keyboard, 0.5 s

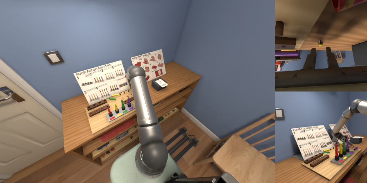R 74 656 623, 68 61 -40, 50 0 87, 23. Base. Camera 690, 0 71 70, 100 0 0

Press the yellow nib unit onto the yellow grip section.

> d6 f14 s4 i1
